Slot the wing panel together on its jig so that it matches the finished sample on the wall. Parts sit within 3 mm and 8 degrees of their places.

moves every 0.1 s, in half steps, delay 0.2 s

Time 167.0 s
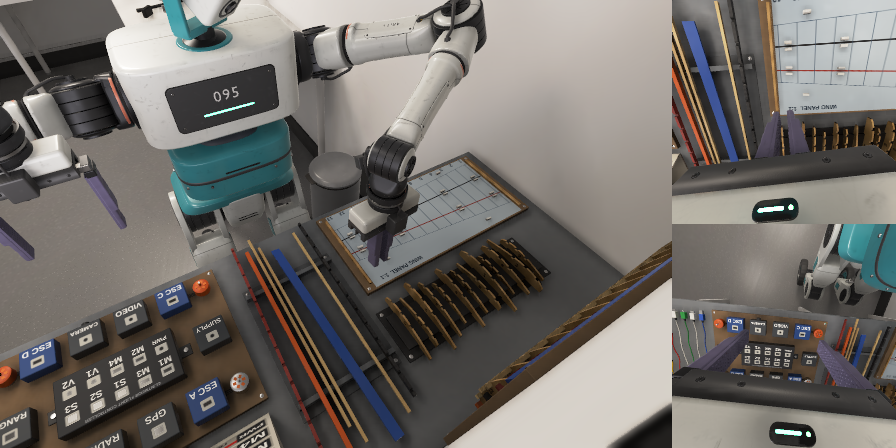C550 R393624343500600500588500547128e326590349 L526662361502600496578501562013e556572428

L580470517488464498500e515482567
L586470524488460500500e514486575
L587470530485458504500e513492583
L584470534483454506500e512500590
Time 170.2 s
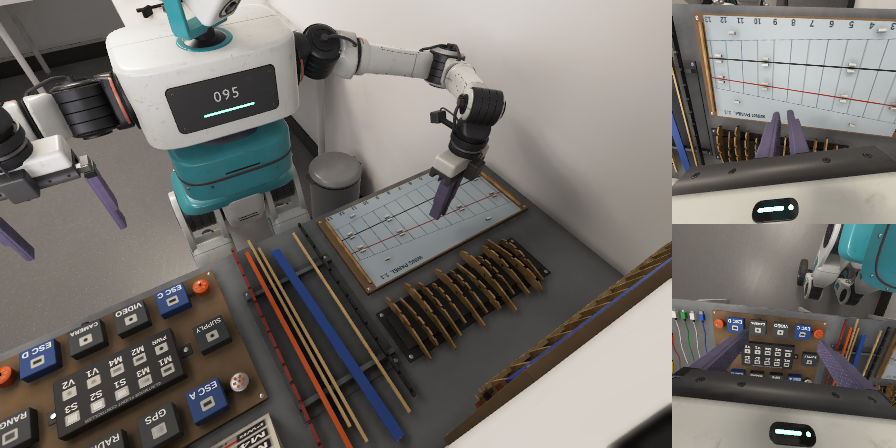C550 R393624343500600500588500547128e326589349 L558660390492599494576510565013e566613467

L499488494505516491500e503494476
L501490496505514493500e503492480
L501492496503512494500e502492486
L501494496503508496500e501494490
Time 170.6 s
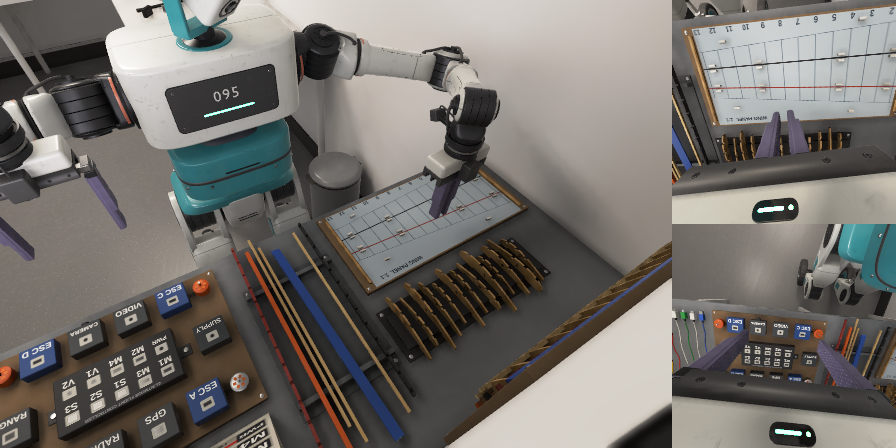C550 R393624343500600500588500547128e326589349 L558658389498600498583503556013e566612463

L500496498502504498500
hold
hold
L498500500
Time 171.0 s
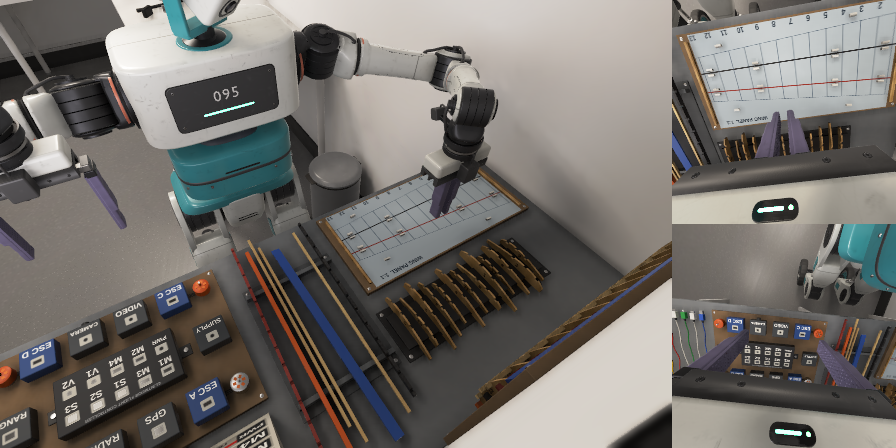C550 R393624343500600500588500547128e326589349 L558656389500600500586500551013e566611460

L487500490
L473500478e501500478
L449500459e500494454
L427500442e498486429
L411500429e492478410
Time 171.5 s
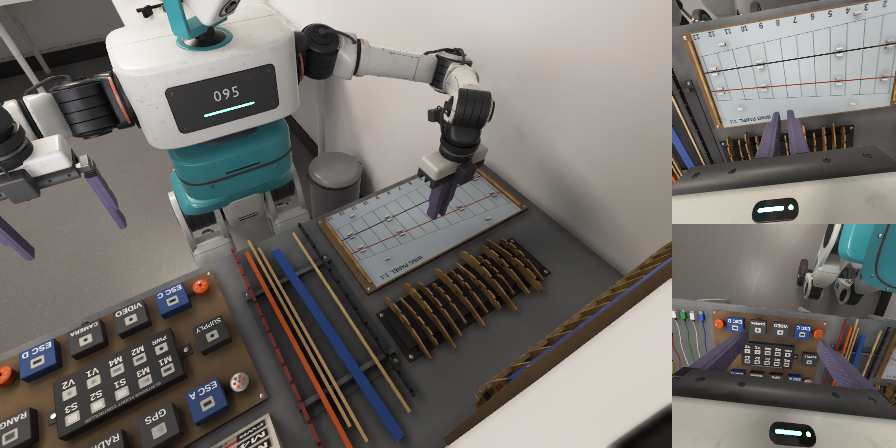C550 R393624343500600500588500547128e326589349 L554657385500600500586500552013e567610454

L405500424e485480403
L404502422e477478402
L404510422e467488401
L404528422
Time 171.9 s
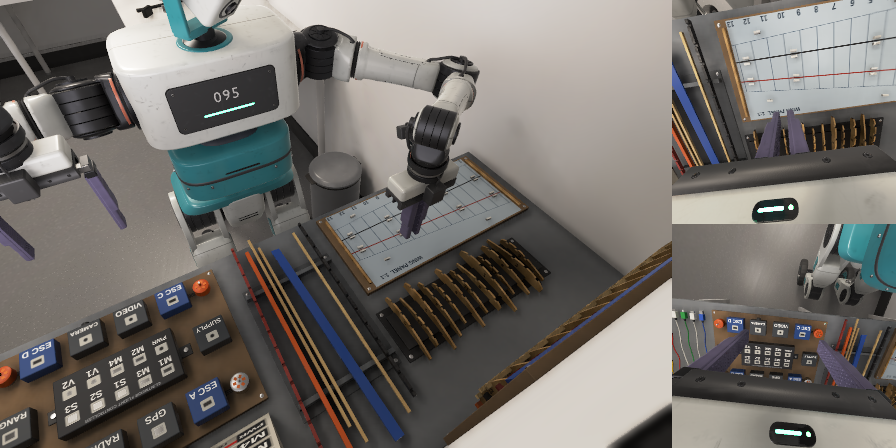C550 R393624343500600500588500547128e326590349 L535657370500600501586499552013e563606433

L407548425
L418560434
L436562449
L460550468
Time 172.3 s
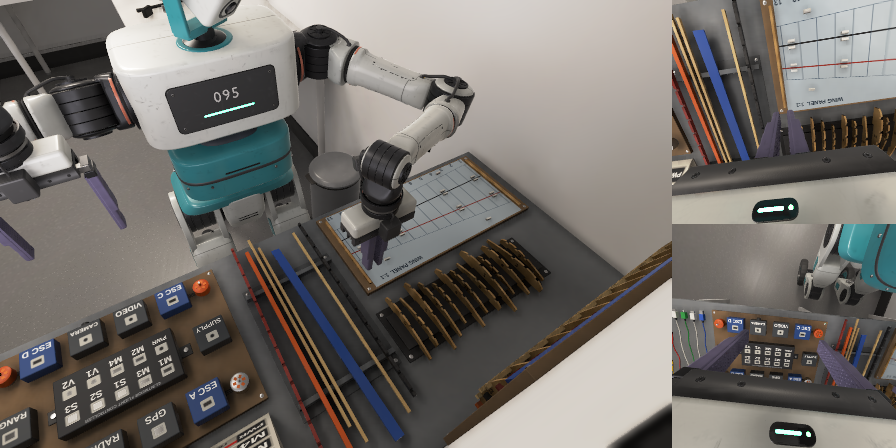C550 R393624343500600500588500547128e326589349 L514664353500600501586499552013e553609413

L482532483
L495516495
hold
hold
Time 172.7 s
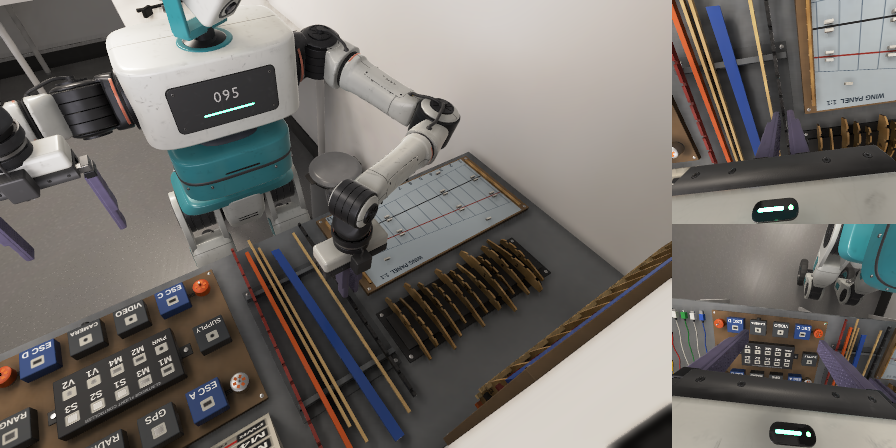C550 R393624343500600500588500547128e326590349 L507673347500600501586499552013e549613409

hold
L502506498
L504514499498502500500
L504520499
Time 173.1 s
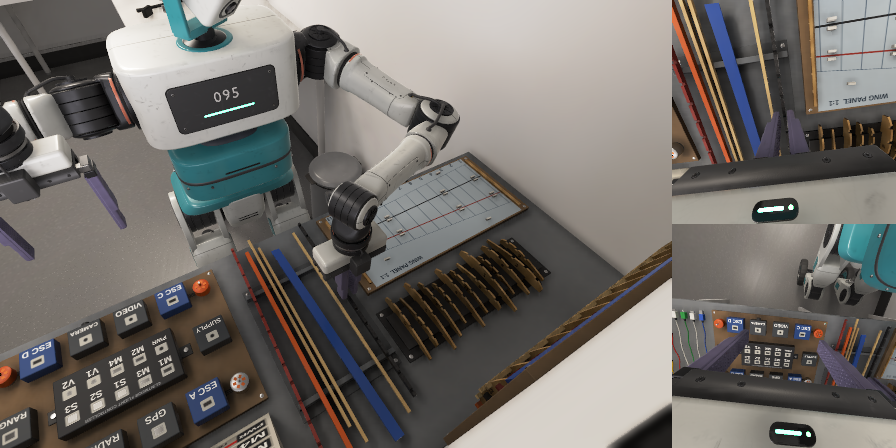C550 R393624343500600500588500547128e326590349 L507674347500600500586500552013e549613409

L502518500500500500500
L500514500
L498510500
hold
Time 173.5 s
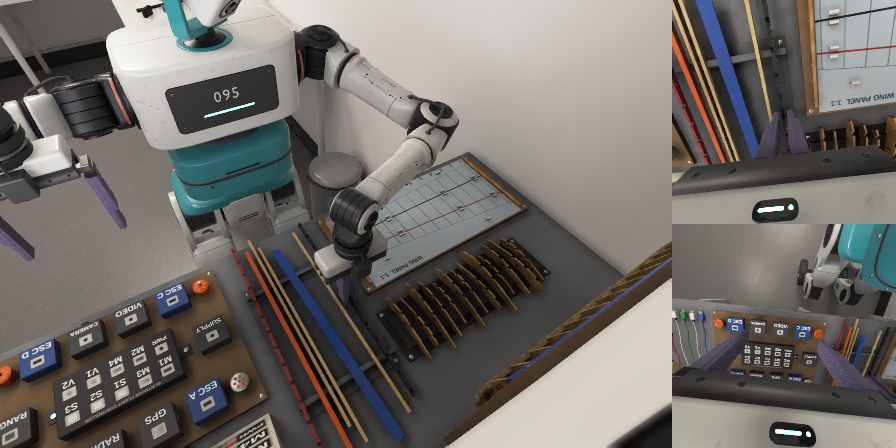C550 R393624343500600500588500547128e326590349 L507677347500600500586500551013e549614409

hold
L502500500500500500487
hold
hold
hold
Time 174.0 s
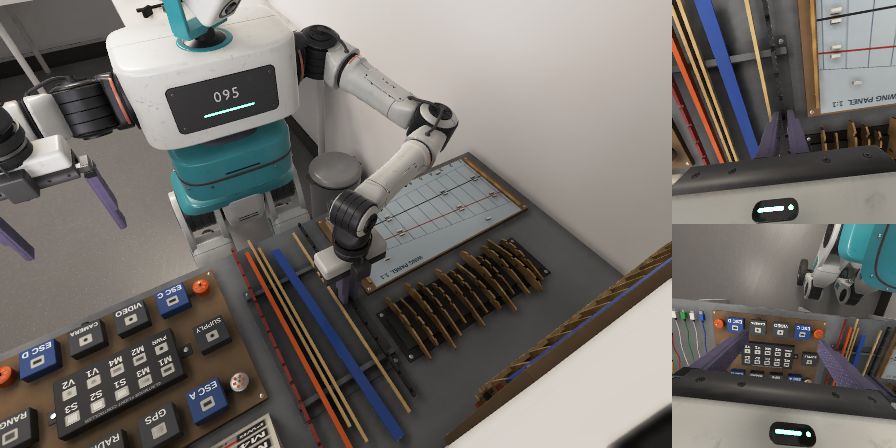C550 R393624343500600500588500547128e326590349 L507678347500600500586500551013e549615409

hold
hold
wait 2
L500482500
L501464504500498500500
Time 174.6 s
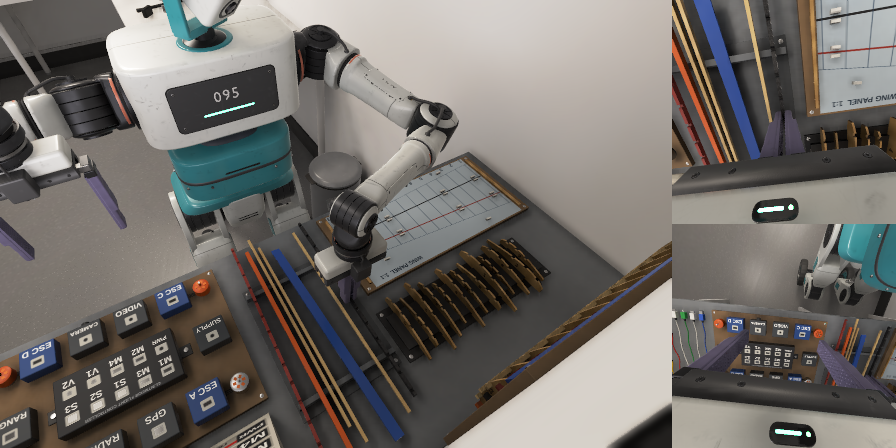C550 R393624343500600500588500547128e326590349 L507678347500600500586500551005e549615410

L515458522500484500500
L530466547500470500500
L549480569500454500500
L559492587502442502500
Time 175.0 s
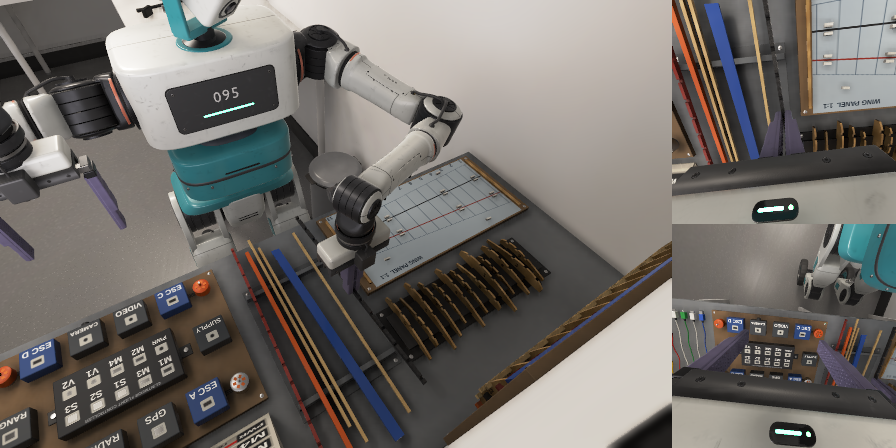C550 R393624343500600500588500547128e326590349 L511671352500600499579500561005e553612414

L564500596502438502500
L565502598502438500500
L566500596502438500500
L566500596502436500500
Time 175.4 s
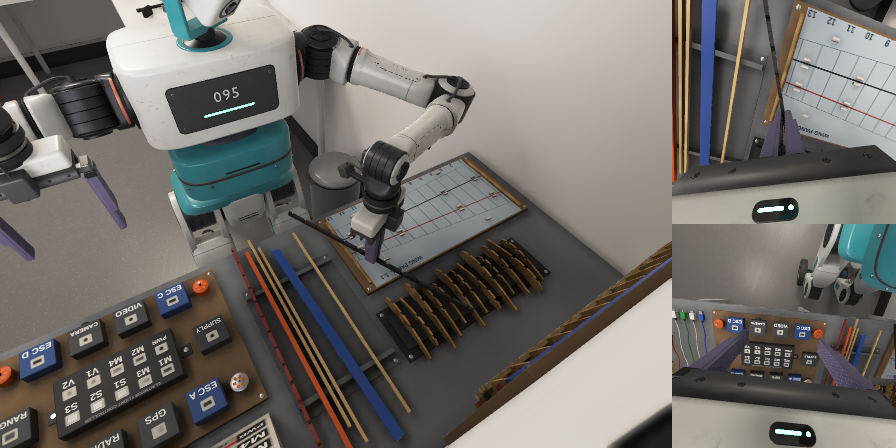C550 R393624343500600500588500547128e326590349 L524670372500600498545501589005e563611436

L566500596502436500500
L566502596502436500500
L566500596502438500500
L564500596502438500500
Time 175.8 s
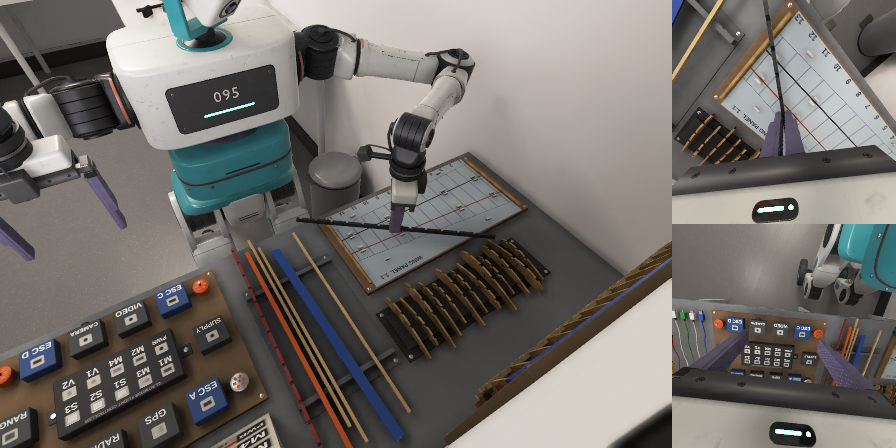C550 R393624343500600500588500547128e326590349 L538670392501600499498501600005e567608462

L560500589500440500500
L554504580500448500500
L537518556502464500500
L518530529502482500500
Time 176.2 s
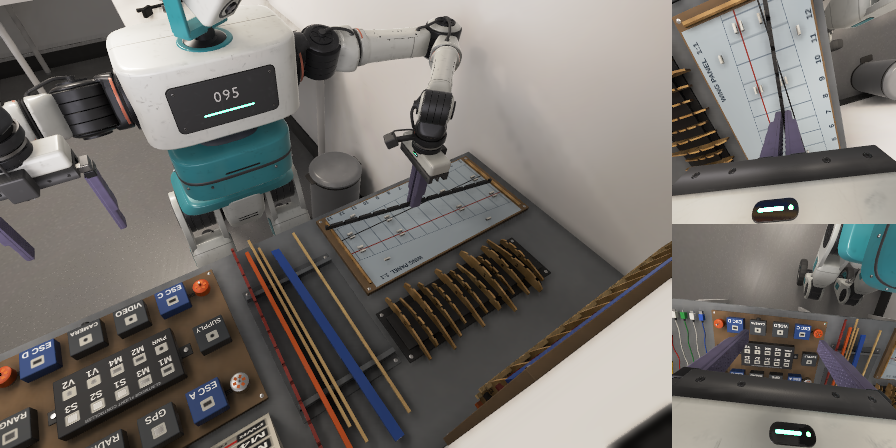C550 R393624343500600500588500547128e326590349 L551670412501600499455501589005e561601487

L509532509
L502526502
L500516500500500500500
hold
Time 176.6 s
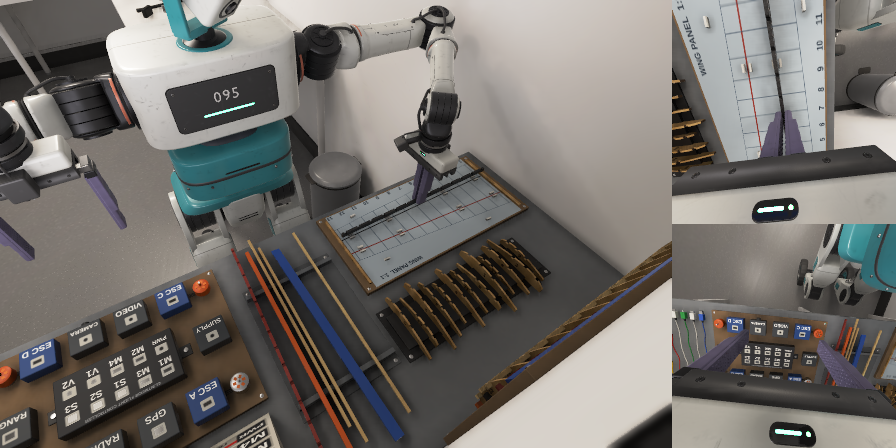C550 R393624343500600500588500547128e326590349 L554676416500600500448500585005e560600490

hold
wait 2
L498502500500502500500
L498504500
L500506500
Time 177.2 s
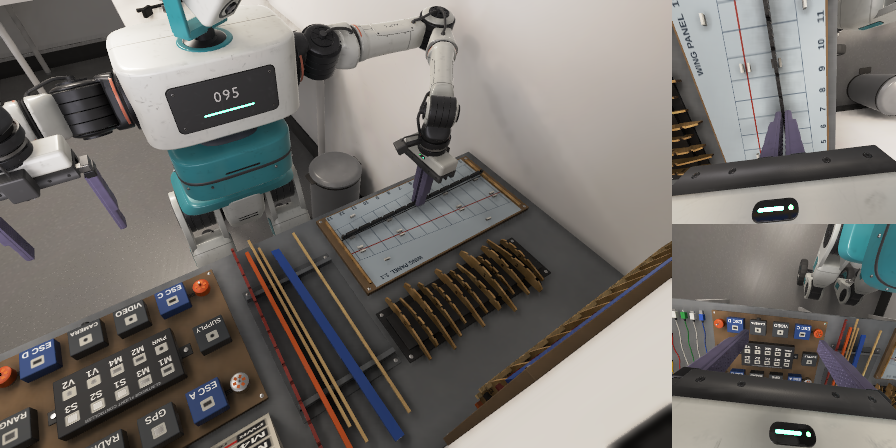C550 R393624343500600500588500547128e326590349 L554677416500600500448500586005e560600490

L500508500
L500508500
L500508498
L500510500
